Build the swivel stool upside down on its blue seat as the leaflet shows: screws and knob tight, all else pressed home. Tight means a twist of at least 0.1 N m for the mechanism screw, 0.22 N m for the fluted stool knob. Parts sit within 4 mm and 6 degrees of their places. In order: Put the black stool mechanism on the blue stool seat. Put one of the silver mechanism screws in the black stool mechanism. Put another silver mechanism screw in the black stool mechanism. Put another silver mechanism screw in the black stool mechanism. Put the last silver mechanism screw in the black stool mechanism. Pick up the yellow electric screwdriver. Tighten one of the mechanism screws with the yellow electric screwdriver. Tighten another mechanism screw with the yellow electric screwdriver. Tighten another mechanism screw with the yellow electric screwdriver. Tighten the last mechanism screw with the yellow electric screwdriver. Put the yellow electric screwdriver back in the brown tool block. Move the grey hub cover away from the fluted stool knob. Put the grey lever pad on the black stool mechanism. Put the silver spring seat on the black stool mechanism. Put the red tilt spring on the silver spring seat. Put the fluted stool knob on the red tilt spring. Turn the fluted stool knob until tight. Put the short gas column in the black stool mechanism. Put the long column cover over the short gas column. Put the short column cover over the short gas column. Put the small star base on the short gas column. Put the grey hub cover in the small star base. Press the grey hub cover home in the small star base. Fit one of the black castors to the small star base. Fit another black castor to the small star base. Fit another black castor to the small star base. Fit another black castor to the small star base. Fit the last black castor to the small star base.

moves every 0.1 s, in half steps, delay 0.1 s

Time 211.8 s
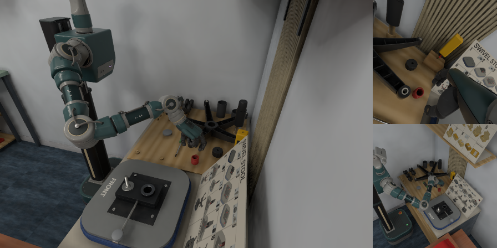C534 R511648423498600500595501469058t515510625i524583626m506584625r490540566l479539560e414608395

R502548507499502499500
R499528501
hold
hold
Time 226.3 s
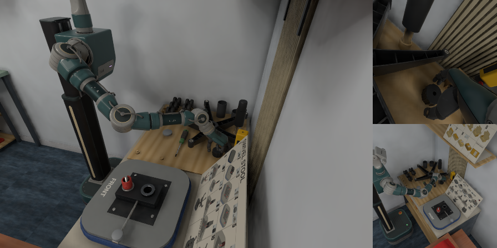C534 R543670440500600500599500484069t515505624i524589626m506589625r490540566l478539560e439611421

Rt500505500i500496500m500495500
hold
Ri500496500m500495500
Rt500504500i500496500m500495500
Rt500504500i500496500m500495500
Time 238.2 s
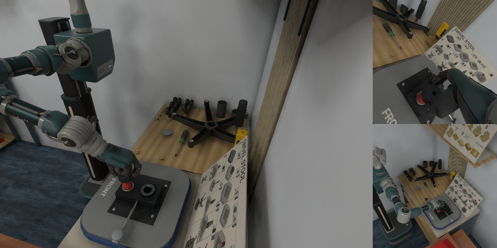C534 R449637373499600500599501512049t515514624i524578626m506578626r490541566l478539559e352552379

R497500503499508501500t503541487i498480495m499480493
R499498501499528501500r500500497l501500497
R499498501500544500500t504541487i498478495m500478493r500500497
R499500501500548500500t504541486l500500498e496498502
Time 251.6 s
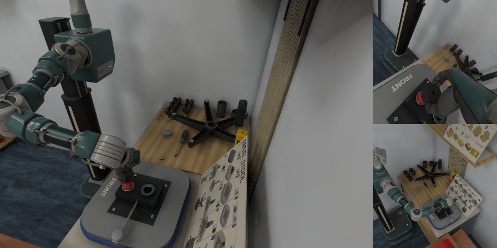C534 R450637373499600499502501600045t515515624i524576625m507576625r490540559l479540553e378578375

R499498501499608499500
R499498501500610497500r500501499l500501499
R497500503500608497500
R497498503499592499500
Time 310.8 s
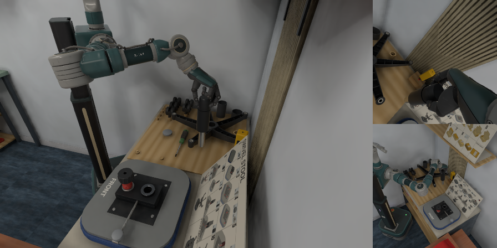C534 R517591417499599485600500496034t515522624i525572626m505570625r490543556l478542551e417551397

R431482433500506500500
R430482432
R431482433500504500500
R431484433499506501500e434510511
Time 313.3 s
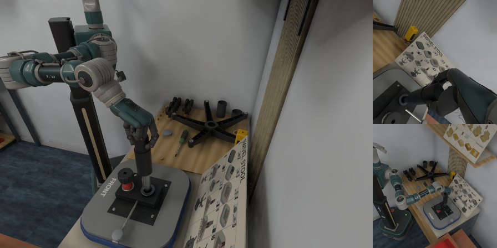C534 R469597367497599486598500483034t515522624i524572626m505570625r490543556l478542551e370558408

Rt503539485m501482493
hold
R503494505
hold
hold
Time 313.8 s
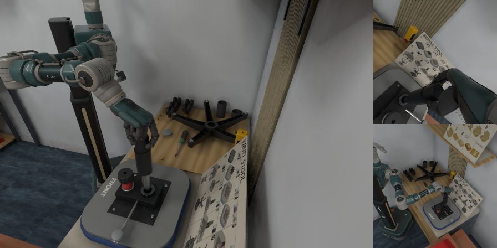C534 R469597367497599486598500483034t515522624i525572626m506570625r490543556l478542551e370558408

R502496504
hold
hold
R502498504
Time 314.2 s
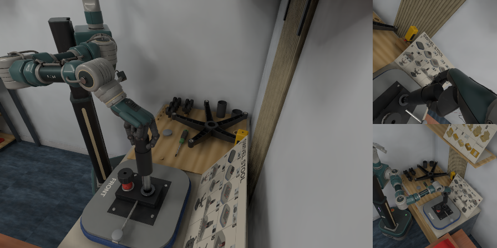C534 R469597367497599485598500483034t515522624i525572626m506570625r490543556l478542551e370558408

R502502504
R502506504
R502506504
R502506504
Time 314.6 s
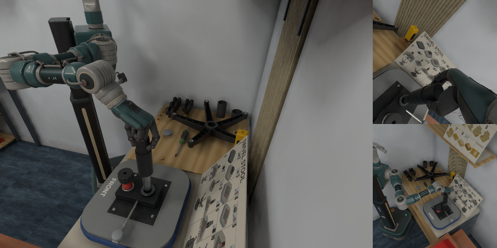C534 R469598368497599486598500483034t515522624i525572626m506570625r490543556l478542551e370558408

R500504506
R500502506
R500502503
R501502501
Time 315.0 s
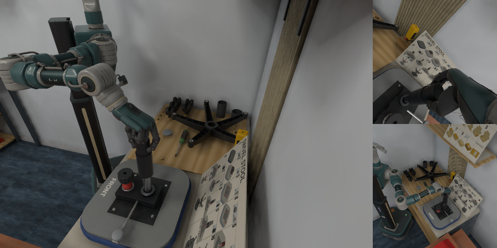C534 R469600368497599486598500483034t515522624i525572626m506570625r490543556l478542551e370559408

R500504503
R502504504
R502506504
R502506504
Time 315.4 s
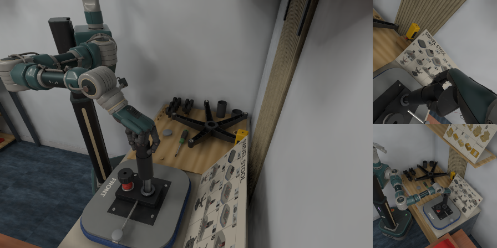C534 R469602368497599485598500483034t515522624i525572626m506570625r490543556l478542551e370560408

R502506504
R500506503
R500506503
R500506503
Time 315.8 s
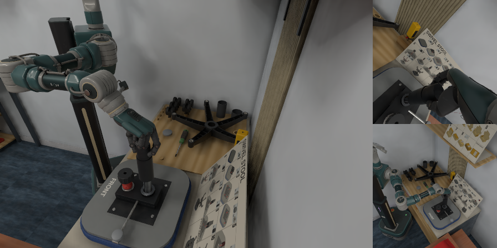C534 R469605368497599486598500483034t515522624i525572626m506570625r490543556l478542551e370561408

R502506504
R502506504
R502504504
R500502503
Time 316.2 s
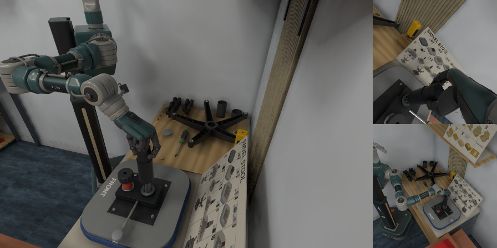C534 R469607368497599486598500483034t515522624i525572626m506570625r490543556l478542551e370561408

R500502503t505539485i496475492
R500504503
R502506504
R502510504
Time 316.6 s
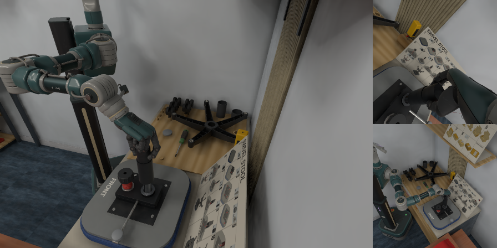C534 R469608368497599485598500483034t515522624i524571625m506570625r490543556l478542551e370562408

R500512503
R500514503
R502516504
hold
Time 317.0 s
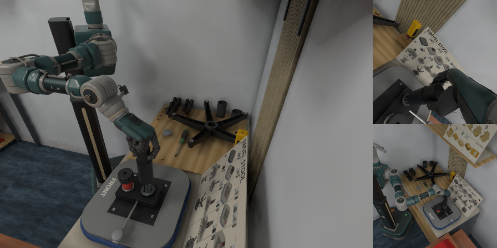C534 R469608368498599485598499482034t514522624i524571625m506570625r490543556l478542551e370562408

hold
R501496501500500500500
Rt507540484i496476492m501483493
hold
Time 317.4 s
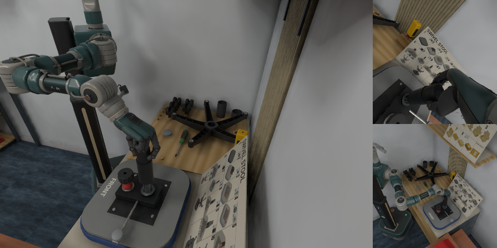C534 R469608367497599485598500482034t514521624i524571625m506569625r490543556l478542551e370562407

hold
R500494506
hold
hold
hold
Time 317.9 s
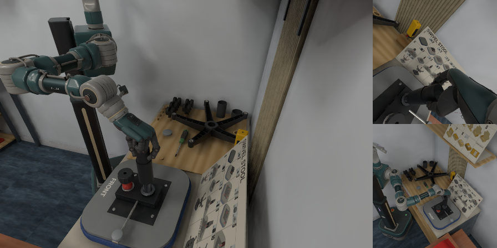C534 R469608367498599485598500482034t515521624i522571625m507569625r490543556l478542551e370562408

hold
R500494506
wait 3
R502498504t504528492i499485496m500489496
Rt501507499i500496499m500497499
Rt500499500i500501500m500501500
Rt500498500i499501500m500501500
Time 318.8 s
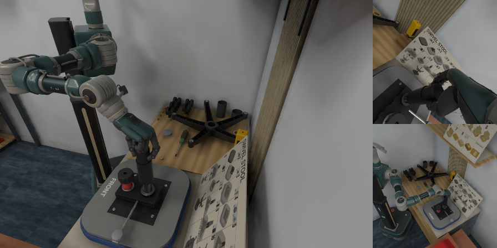C534 R469608367498599485598499482035t515520624i523572626m507570625r490543556l478542551e369562408

Rt500498500i499501500m500502500
Rt500499500i499502500m500502500
Rt500494500i500507500m500506500r500499502l500499501
R500500503t500491500i501511500m500511500r501497503l501497503
Rt500487500i501515500m500515500r500498506l501498505
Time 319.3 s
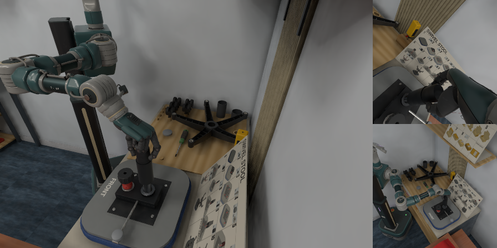C534 R469608367498599485598499482041t515517625i522574626m507573626r490543556l478542551e369562408

Rt500489500i501513500m500513500r500499504
Ri500506500l500500502
Ri500502500r500500502l500500502
R502494504r500500502
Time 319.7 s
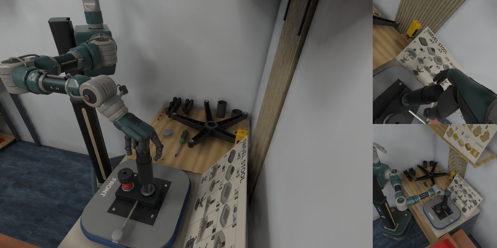C534 R469608367498599485598499482073t515503625i523591626m507590626r490540562l479539556e369562408

R503484505500500503500r500500502
R505464510r500500502l500500502
R508434512r500500502
R513420525501500501500r500500502
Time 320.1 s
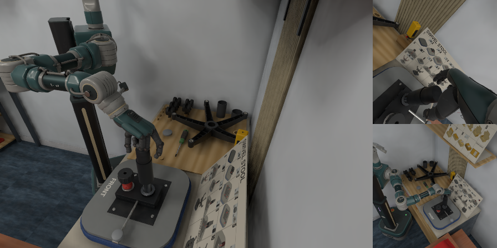C534 R469604368497599485598501482074t515502625i523592626m507591626r490540564l478539558e370560408

R530442554503500500500l501500501
R545478578504498498500
R552504592506498500500
R552518595506498500500e532494485
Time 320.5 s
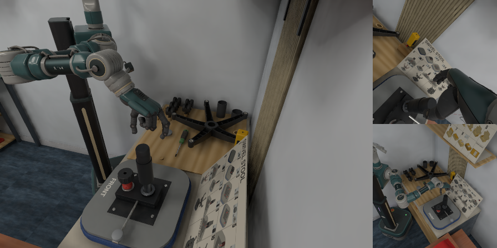C534 R473593375497599487598501482074t515502625i523592626m507591626r490540566l479539559e373554407

R552524595506498500500e537502482
R551524593506498500500
R552522595506498500500
R552522595506498500500
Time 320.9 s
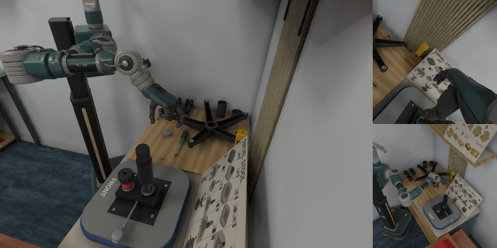C534 R485597395497600491599501484074t515502625i523592626m507591626r490540566l479539560e380552403

R552522595504496498500
R552524595504496498500e571510480
R552524595506498500500
R551522593506498500500
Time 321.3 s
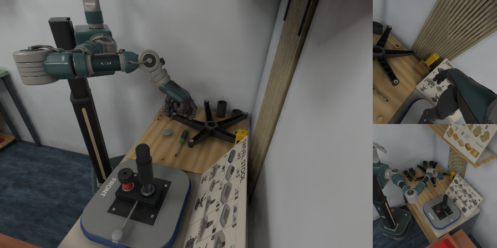C534 R496602414498600494599501486074t515502625i523592626m507591626r490540566l479539560e394552399

R551522593504498498500
R551522593504498498500
R551524593506498500500
R551524593506498500500
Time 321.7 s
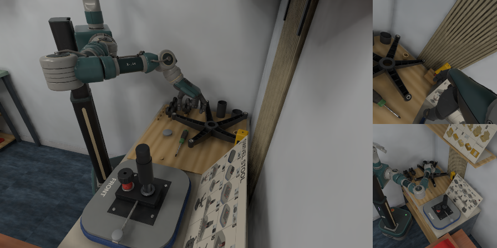C534 R507607434499600498599501487074t515502625i523592626m507591626r490540566l479539560e413554397

R549522592506498500500
R548522594504498498500
R548522594504498498500
R549522592506498500500
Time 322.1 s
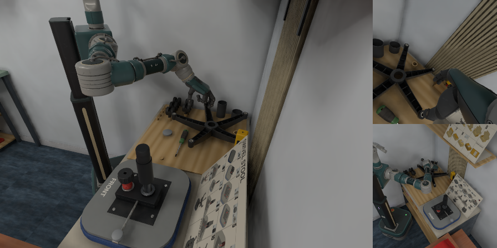C534 R519613456499600502599502489074t515502625i523592626m507591626r490540566l479539560e435559400

R549522592507498498500
R548522594505498497500
R546522592504498498500
R548522594504498498500e581526559
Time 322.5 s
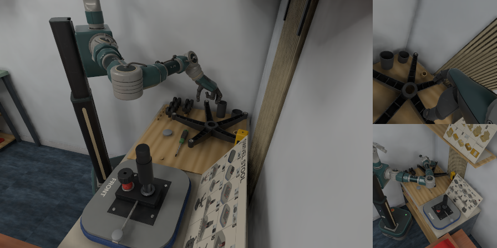C534 R529617474499600506600501490074t515502625i523592626m507591626r490540566l479539560e456566408

R549522592504498498500e574522561
R549520592505498497500e567520563
R546522592507498498500e563524570
R546520592
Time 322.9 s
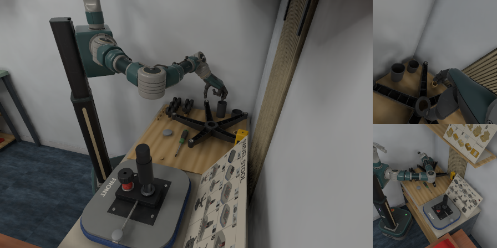C534 R540623493499600509600501492074t515502625i523592626m507591626r490540566l479539560e472571422

R546522592504498498500
R548522591505498497500
R546522589507498498500
R543526584
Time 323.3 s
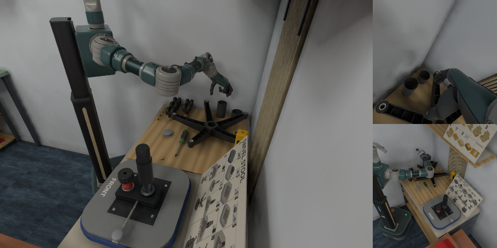C534 R552628515500599513600501494074t515502625i523592626m507591626r490540566l479539560e484577439

R533538565504498498500
R521550543
R508552518e503520521
R499544504e501514511
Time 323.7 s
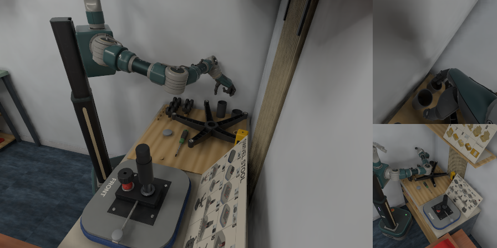C534 R560636530499599516600501495074t515502625i523592626m507591626r490540566l479539560e490582452

R496524499
R497506500
hold
hold
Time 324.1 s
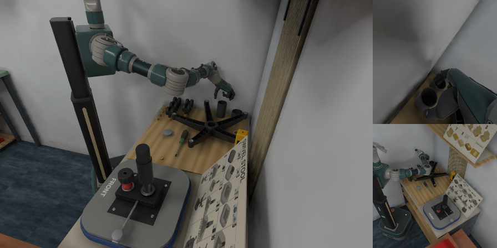C534 R560643530500599516600501495074t515502625i523592626m507591626r490540566l479539560e490584454

hold
hold
hold
R496498499
R494498497
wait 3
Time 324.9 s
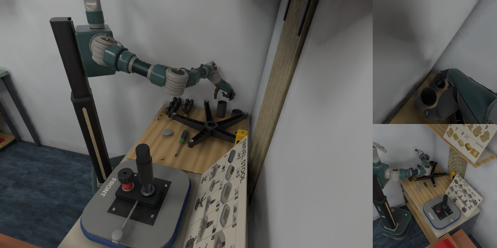C534 R560642530500599516600501495074t515502625i523592626m507591626r490540566l479539560e490584453

R499514501501500499500
R500530500
R500538500
R499534501
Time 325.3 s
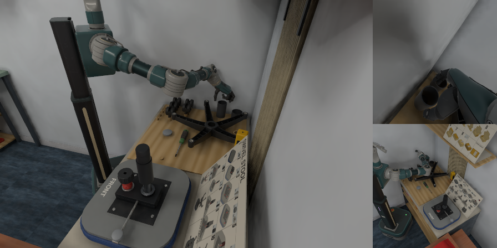C534 R560647530500599517600500495074t515502625i523592626m507591626r490540566l479539560e489586453

R496528502
R496520502
R497510500
hold
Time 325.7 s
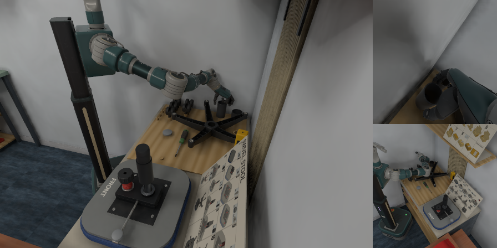C534 R560652530500599517600500495074t515502625i523592626m507591626r490540566l479539560e489588454

hold
Rt500502500i500499500m499497500
Rt500504500i500497500m499495500
hold
Rt500504500i500497500m500495500
Rt500504500i500497500m500495500
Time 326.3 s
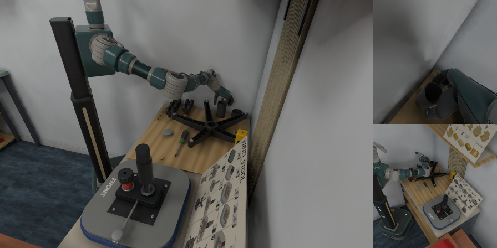C534 R560653530500599517600500495068t515505625i523589626m506587626r490540566l479539560e489589454

Rt500504500i500497500m500495500
Rt500504500i500497500m500495500
Rt500504500i500496500m500494500
Rt500504500m500494500
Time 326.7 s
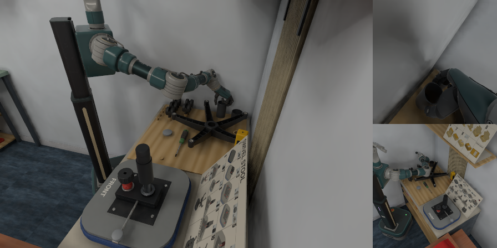C534 R560653530501599517600500495060t515509625i523586626m506582626r490540566l479539560e489589454

Rt500499500i500496500m500499500
Ri500496500
Ri500496500
Ri500495500
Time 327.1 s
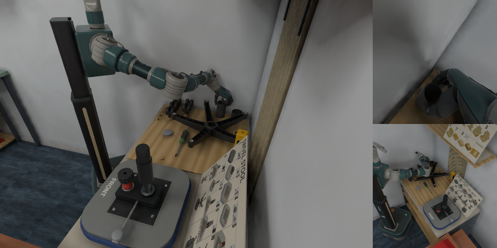C534 R560653530501599517600500495056t515509625i523582626m506579626r490540566l479539560e489589454

Ri500495500
R499494501t500501500i500499500m500499500
R497474500t501508500i500498500m500496499r500500499l500500499
R494448497t501514499i500496499m500494498r500500497l500500497
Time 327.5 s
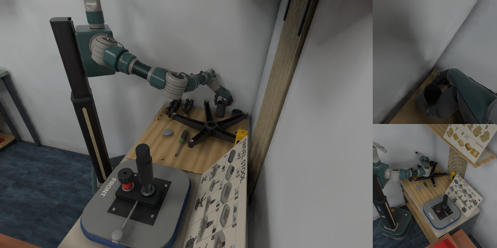C534 R560652530500599517600500495055t515508625i523578626m506579626r490540566l479539560e489589454

R486426480t501516499i500493499m500493498
R475418459500502500500r500500497l501500497
R462430434t500516498i499491498m500491498r500500497l501501497
R453446420500502500500e464468417
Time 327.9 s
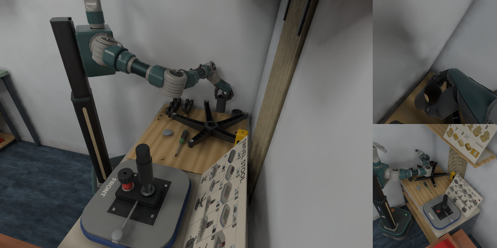C534 R558639525501599517600500494051t515511625i524578626m506577625r490540563l479539557e487583448

R448458411500504500500i499491499r500500497l500500498e457466416
R448460411i499492499l500500498
R447460412499502501500r500501497l500500498
R447458412499502501500
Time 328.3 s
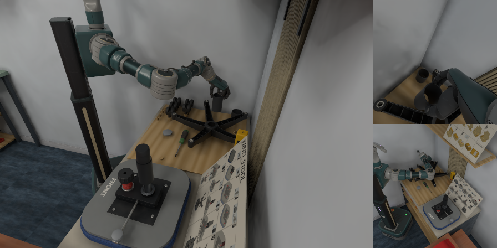C534 R548629507502599517600499492051t515511624i524577625m506576625r490540559l479540554e478576429

R448458411500504500500
R447458410t501516498r500501498l500501499
R448458411500504503500
R448458411
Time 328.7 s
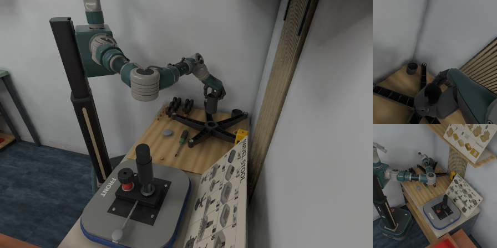C534 R538621491502599517599499490051t515511624i524577625m506576625r490541557l479540552e463570414

R450458412500502500500m500493498r499501499l500501499
R448458411500504500500
R448458411
R450458412500504500500e401474470
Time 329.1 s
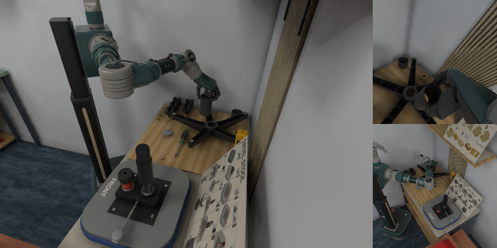C534 R526611469502599517599500487051t515511624i524577625m506576625r490542556l478541551e444561402

R448458414
R447458412500502500500
R448458411499502501500
R448458411499504501500
